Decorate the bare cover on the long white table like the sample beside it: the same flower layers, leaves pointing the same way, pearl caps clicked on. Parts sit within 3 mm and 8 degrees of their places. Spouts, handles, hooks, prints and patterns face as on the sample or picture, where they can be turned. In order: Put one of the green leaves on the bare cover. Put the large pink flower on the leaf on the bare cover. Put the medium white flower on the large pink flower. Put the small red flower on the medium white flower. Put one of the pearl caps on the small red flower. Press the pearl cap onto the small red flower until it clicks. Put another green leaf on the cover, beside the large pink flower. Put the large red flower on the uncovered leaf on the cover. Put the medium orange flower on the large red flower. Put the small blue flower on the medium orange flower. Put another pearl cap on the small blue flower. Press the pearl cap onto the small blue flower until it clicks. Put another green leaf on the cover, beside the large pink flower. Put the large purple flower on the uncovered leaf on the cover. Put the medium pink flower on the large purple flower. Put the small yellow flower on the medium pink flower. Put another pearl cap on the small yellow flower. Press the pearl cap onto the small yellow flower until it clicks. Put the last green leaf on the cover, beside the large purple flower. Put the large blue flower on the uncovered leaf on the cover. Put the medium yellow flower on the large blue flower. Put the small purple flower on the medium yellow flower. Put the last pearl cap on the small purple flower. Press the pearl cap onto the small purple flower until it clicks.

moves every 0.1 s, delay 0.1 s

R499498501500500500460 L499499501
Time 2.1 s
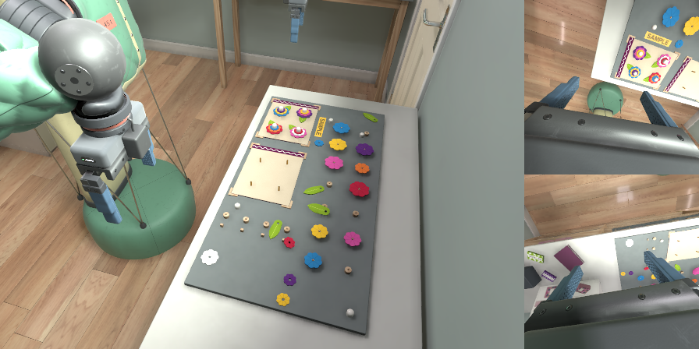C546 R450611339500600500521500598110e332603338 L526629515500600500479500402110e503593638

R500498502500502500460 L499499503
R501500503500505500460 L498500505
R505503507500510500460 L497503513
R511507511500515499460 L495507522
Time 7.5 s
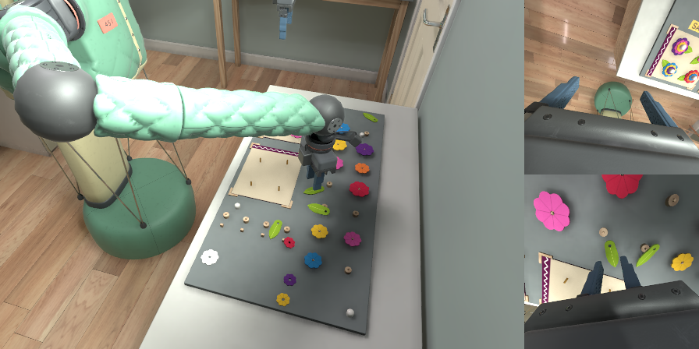C546 R534679405500600500531500405032e422583359 L520641544500600500479500402110e490599666

R500504500
R500507500499500500500
R500509501
R499509501
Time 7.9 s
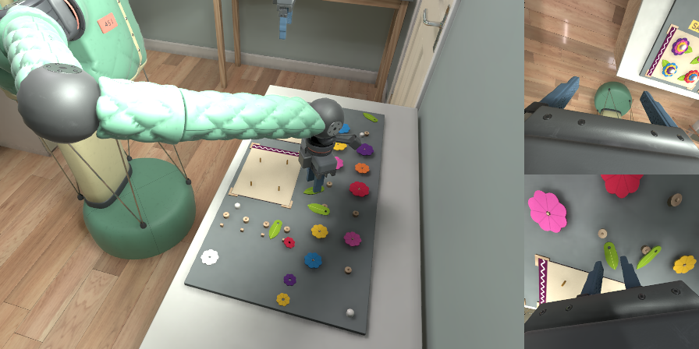C546 R534683405500600500531500405032e423584359 L520641544500600500479500402110e490600666

R499508500
R499505500
R499503500
hold
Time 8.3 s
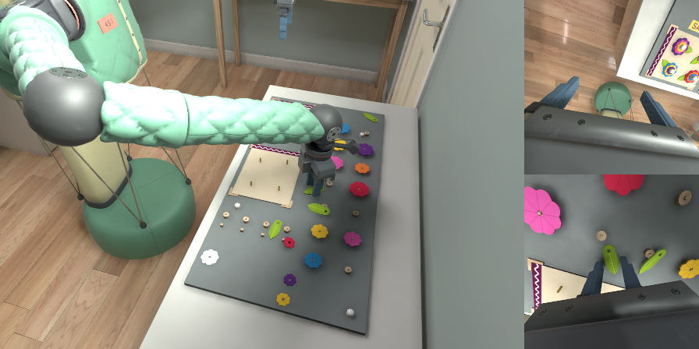C546 R534686405500600500531500405032e424585359 L520641544500600500479500402110e490599666

R499499501
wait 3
R499499500
R500500500
R500501500
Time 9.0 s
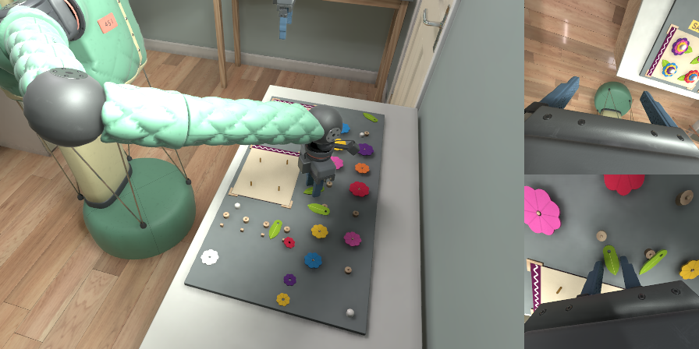C546 R534686405500600500531500405032e424586359 L520641544500600500479500402110e490599666

R499501501
hold
R499498501
hold
hold
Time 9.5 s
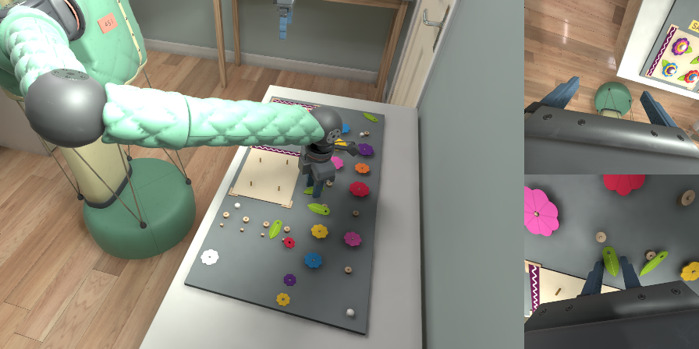C546 R534687405500600500531500405032e424586360 L520641544500600500479500402110e490600666

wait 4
R499498501500500500490
hold
hold
R499498500
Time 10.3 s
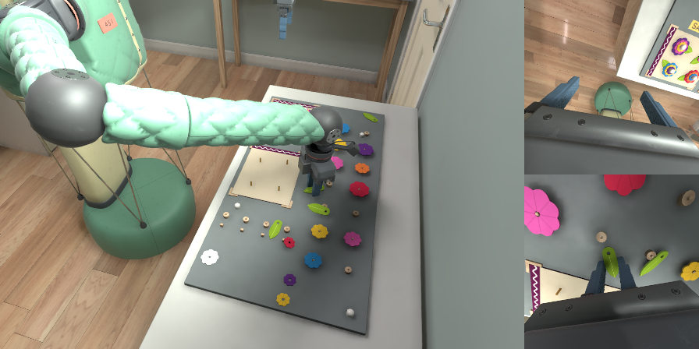C546 R534687405500600500531500405023e424586360 L520641544500600500479500402110e490599666

hold
R499495500
R499492501
R499488501
